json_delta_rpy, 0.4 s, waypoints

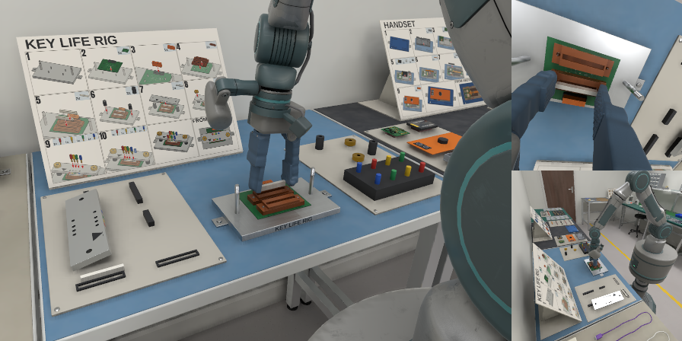R 526 111 46, -5 12 -99, -35 93 13, 57. Base. Camera -105 198 396, 88 -11 -45, -12 -99 2

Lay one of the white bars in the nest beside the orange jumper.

{"arm": {"position": {"x": -0.8, "y": 0.7, "z": -2.8}, "rotation": {"roll": -0.2, "pitch": 0.2, "yaw": 0.0}, "grip": 0.59}, "base": {"forward": 0.1, "left": -0.1, "turn_left": 0.0}}
